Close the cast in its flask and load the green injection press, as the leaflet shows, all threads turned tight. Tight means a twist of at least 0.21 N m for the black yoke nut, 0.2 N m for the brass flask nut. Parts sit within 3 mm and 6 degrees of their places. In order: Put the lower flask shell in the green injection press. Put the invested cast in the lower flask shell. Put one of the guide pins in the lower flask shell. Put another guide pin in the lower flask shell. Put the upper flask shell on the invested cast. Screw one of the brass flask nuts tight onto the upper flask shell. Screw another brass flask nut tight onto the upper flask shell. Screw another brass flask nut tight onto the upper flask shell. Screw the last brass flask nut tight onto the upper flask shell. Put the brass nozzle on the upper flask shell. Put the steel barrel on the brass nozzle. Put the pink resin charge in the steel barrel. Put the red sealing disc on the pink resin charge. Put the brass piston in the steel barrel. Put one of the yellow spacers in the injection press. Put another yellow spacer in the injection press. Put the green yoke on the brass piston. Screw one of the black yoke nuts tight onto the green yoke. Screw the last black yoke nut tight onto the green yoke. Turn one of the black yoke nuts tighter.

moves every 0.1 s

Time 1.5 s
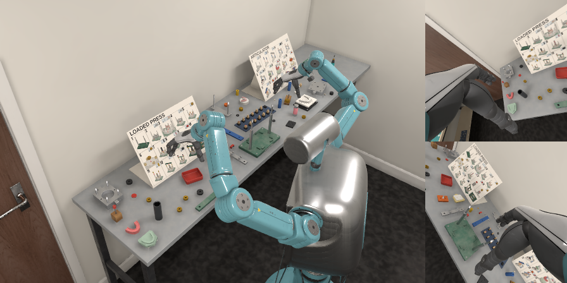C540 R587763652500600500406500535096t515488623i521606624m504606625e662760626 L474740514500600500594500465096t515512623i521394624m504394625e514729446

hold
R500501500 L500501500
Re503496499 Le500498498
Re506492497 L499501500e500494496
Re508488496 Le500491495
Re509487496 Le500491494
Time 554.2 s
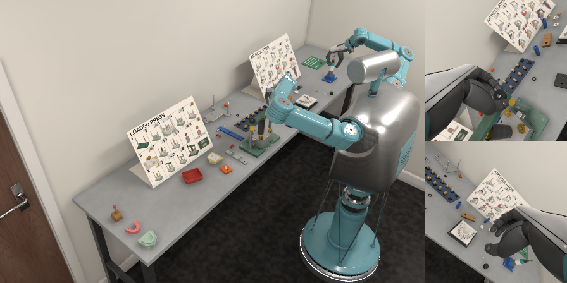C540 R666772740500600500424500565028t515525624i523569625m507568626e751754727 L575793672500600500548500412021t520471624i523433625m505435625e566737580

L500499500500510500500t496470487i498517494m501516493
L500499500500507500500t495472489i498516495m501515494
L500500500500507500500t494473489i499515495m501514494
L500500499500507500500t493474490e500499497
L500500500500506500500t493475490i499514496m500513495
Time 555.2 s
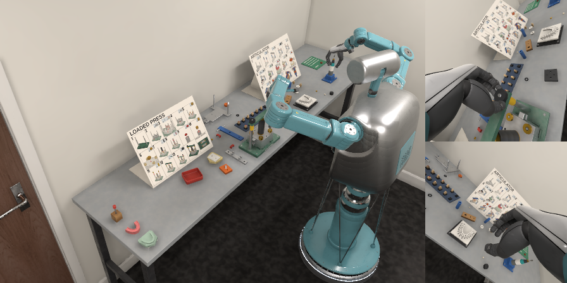C540 R666772740500600500424500565028t515525624i523569625m507568626e751753727 L574793672500600500525500403021t513470623i524433625m506436625e564739577

L502499500500507500500
L502499500500507500500t500479493
L502500500500507499500
L502500500500507499500
L502499500500507500500
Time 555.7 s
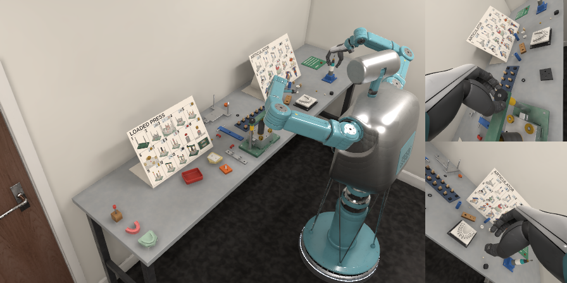C540 R666772740500600500424500565028t515525624i523569625m507568626e751753727 L574793672501600500514500401021t514471624i524433625m506437625e564741576

L502499500500507500500t500478492i498514496
L502500500500507500500
L501500500500500500500
hold
hold
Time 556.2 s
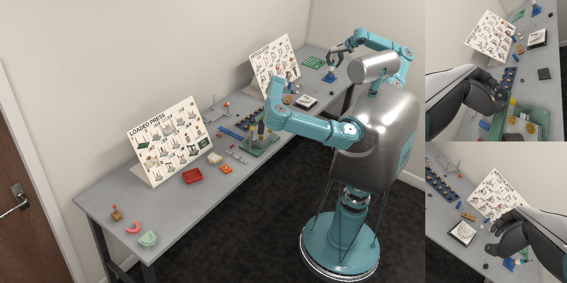C540 R666772740500600500424500565028t515525624i523569625m507568626e751753727 L574793672500600500510500401021t515471624i523433625m505438625e563742576

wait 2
Lt498478492i499514496m500508497
Lt499489497i500507498m500504498
Lt500501500i499500500m500500499
Li500499500m500499500
Lt500501500i500498500m500498500
Lt500501500i500498500m500498500
L500500500t500503500i500497500m500497500
Lt500507500i500495500m500491500
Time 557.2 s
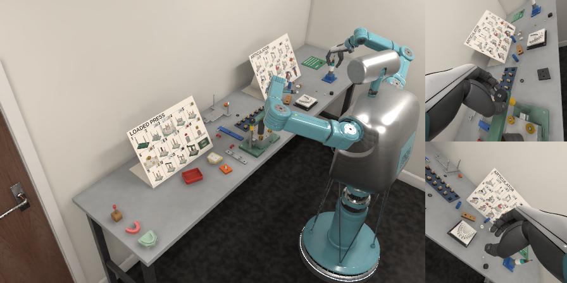C540 R666772740500600500424500565028t515525624i523569625m507568626e751753727 L574793672500600500510500400029t515475624i523428625m505433625e563742576

Lt500506500i501497500m501491500
Li501499500m501495500
hold
L500494500
L500486500
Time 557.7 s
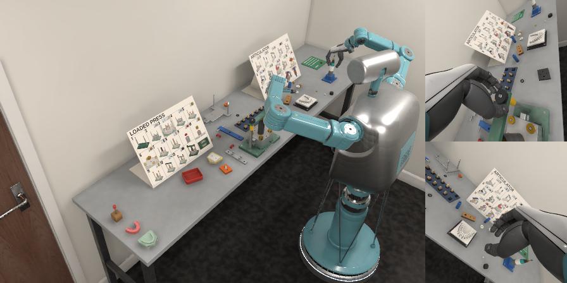C540 R666772740500600500424500565028t515525624i523569625m507568626e751753727 L574791672500600500510500400038t515480624i524426625m506426625e564742576

L498477497500493500500m500499500
L495472494500483500500
L490474488500474500500
L485480483500470500500e508478488
L481486478500468500500
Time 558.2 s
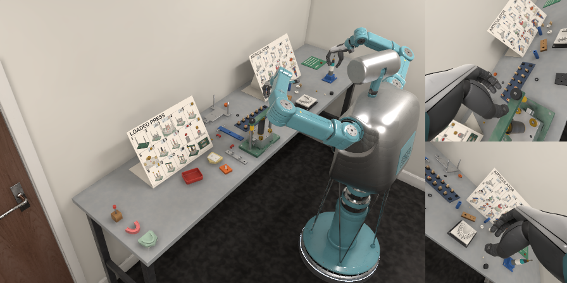C540 R666772740500600500424500565028t515525624i523569625m507568626e751753727 L569779666500600501547500412039t515480624i524426625m506425625e566733573

L480490476500468500500
L480494476500468500500
L479497476499468500500
L479499475499468500500e504492496
L479502475499468500500e504492497
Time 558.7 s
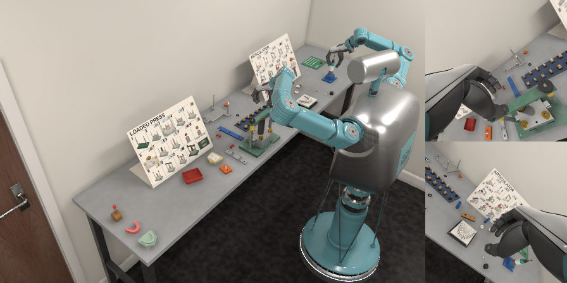C540 R666772740500600500424500565028t515525624i523569625m507568626e751753727 L558777653500600500588500452039t515480624i524426625m506425625e569728568

L479504475500469500500e503495499
L479507476500469500500e501498501
L480511477500468500500e500500505
L482515479499468500500e499501509
L486521483499471500500e498504512
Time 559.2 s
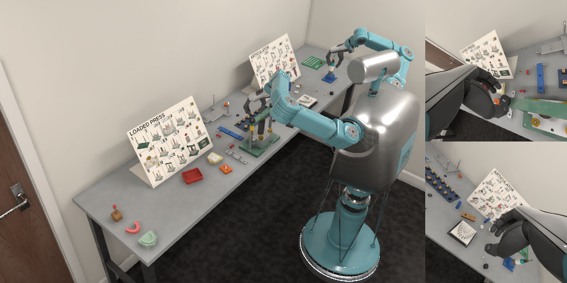C540 R666771740500600500424500565028t515525624i523569625m507568626e751753727 L548783641501600500600499508039t515480624i524426625m506425625e569727569

L491526490499475501500
L495525495500483501500
L499519499500493500500
L500512499
hold
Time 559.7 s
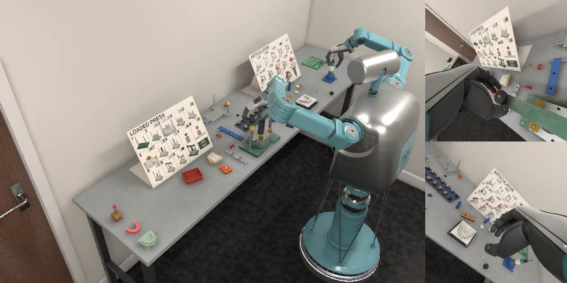C540 R666771740500600500424500565028t515525624i523569625m507568626e751753727 L546793639500600500596500527039t515480624i524426625m506425625e567731574

L500501500
hold
hold
L501500501500502500500t500497500i500504500m500503500
L501501502500504500500t500492500i500509500m500508500
L501500501500510500500t500489500i500511500m500511500
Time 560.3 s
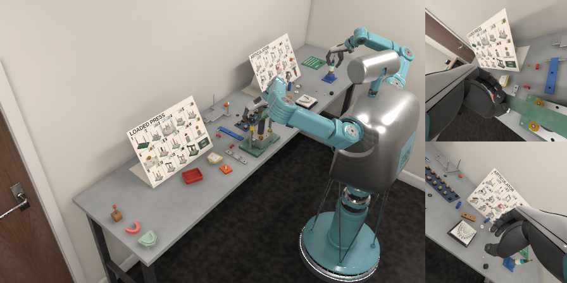C540 R666772740500600500424500565028t515525624i523569625m507568626e751753727 L546793639500600500597500523029t515475624i524432626m506431625e567731573

L500500500500515500500i500506500m500505500
L501500499500518500500t500502500i499503499m500501500
L501500499500518500500t501488496i498509497m500506497
L501500500500519500500t503474490i497517494m499513494e500502482
L501500500500519500500t504464484i497522492m499518492
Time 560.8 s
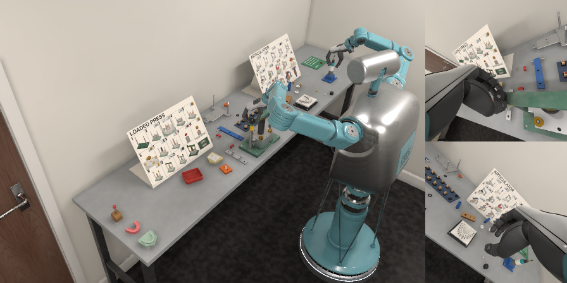C540 R666771740500600500424500565028t515525624i523569625m507568626e751753727 L546793639500600500600500491022t515471623i524433626m506434624e567733565

L501499499500518500500i497522492
L500499500500518500500t504464484i497524492m500517493
L500499500500519500500t504466485i497523492m500516493
L500499499500519500500t504467486i497521493m500515494
L500500499500518500500t504470488i496519494m499513495
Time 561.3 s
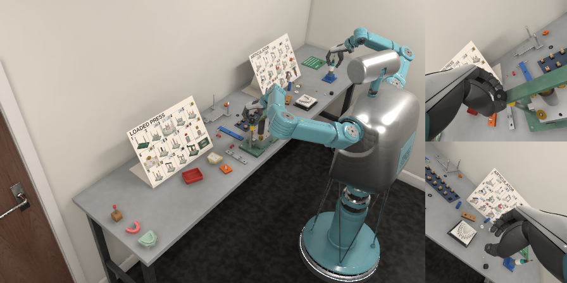C540 R666772740500600500424500565028t515525624i523569625m507568626e751753727 L546793638499600500591500458021t515471624i526434626m507435625e567736556

L500500499500518500500t504473490i496517494m499512495
L500500499500518499500t503476491i496516495m499511496e502505486
L500500500500518499500t503477492m500510496
L500500500500518500500t502478492i497516495m500509496
L500500499500519500500t502479493m500509497
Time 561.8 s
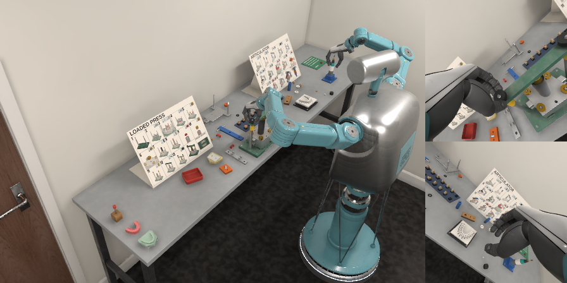C540 R666772740500600500424500565028t515525624i523569625m507568626e751754727 L546793638500600500572500431022t516471624i525433626m506435625e567740549

L500500499500519500500t501479493i497515495
L500500500500518500500m500508497
L500500500500518500500
L500500500500519500500
L499500500500519500500t500476492i498517495m500509496
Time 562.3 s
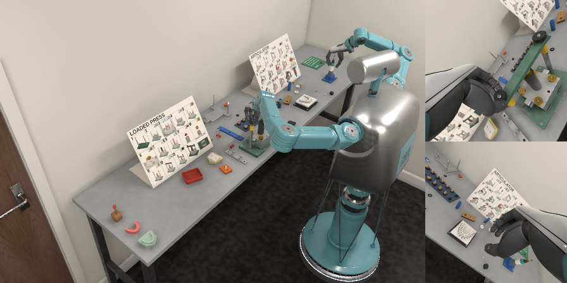C540 R666772740500600500424500565028t515525624i523569625m507568626e751754727 L546793639500600500546500411022t517471624i523433626m505435625e567744545

L500500500500519500500t500475491m500510496e500502498
L500500500500519500500i498518494
L500500500500518500500
L500500500500518500500
L500500500500519500500
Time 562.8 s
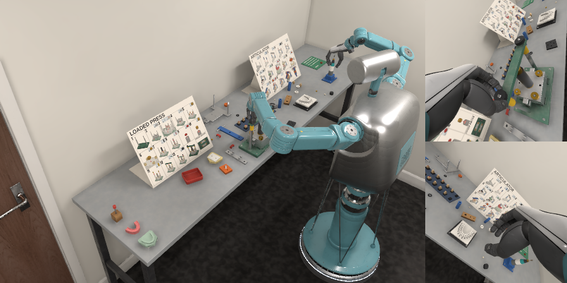C540 R666772740500600500424500565028t515525624i523569625m507568626e751753727 L546793639500600501515501401022t518471624i524433626m505436624e567746545

L500500500500520500500t497475491
L500500500500519500500
L500500500500519500500
L500499500500518500500t495475491m501508497
L500499500500514501500
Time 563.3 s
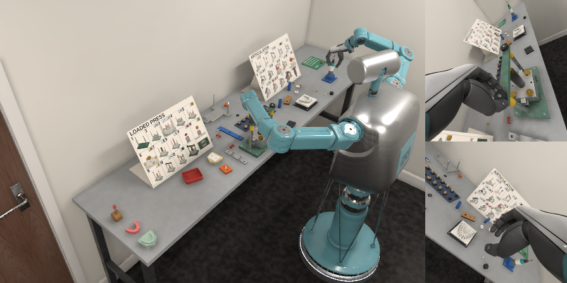C540 R666772740500600500424500565028t515525624i523569625m507568626e751753727 L545793639501600501483501402021t519471624i524433626m505436624e565748549

L501500500500510501500
L501500500500508500500t493476491i498517495e499498506
L501500500499507500500
L501500500499507500500
L501499500500507500500t492476491
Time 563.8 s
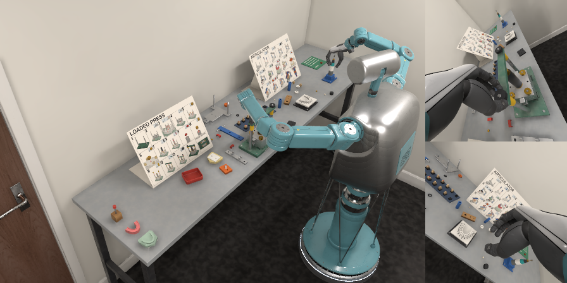C540 R666772740500600500424500565028t515525624i523569625m507568626e751753727 L545793639500600500470500404021t519471624i525433626m505436625e564748552

hold
Lt491477491i497516495m501507497
L501500500500500500500
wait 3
Lt491477491
Lt494486496i499510498m501504499
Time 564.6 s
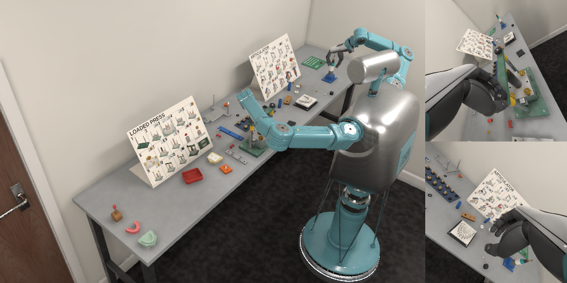C540 R666772740500600500424500565028t515525624i523569625m507568626e751753727 L545793639500600500470501405022t517471624i524433626m505436625e564748552

Lt499498500i500502500m500501500
Lt500501500i500499500m500499500
Lt500501500i499499500m500498500
Lt500501500i499498500m500497500
Lt500502500i500497500m500498500
L499500500t499506500i500494500m501494500
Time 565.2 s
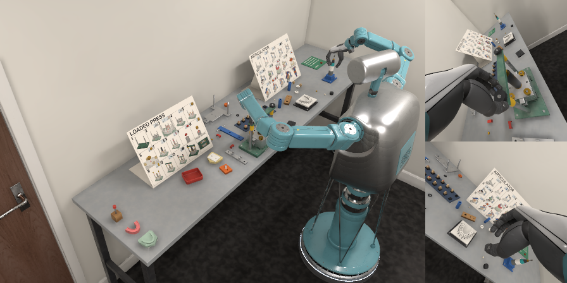C540 R666772740500600500424500565028t515525624i523569625m507568626e751753727 L546793639500600500469501405028t518475624i524430626m505433625e564748552

Lt498506500i500496499m501494500
Lt498504500
Lm501498500
L500497500t499500500
L500489500
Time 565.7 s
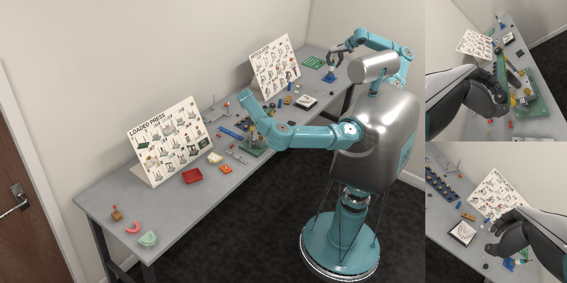C540 R666772740500600500424500565028t515525624i523569625m507568626e751753727 L545792639500600500469500405038t516480624i524426625m506427625e564748552

L501481501500496500500t499501500m500499500
L503476503500486500500
L506475506500477500500
L510479511500472500500
L514484515500470500500e507478499
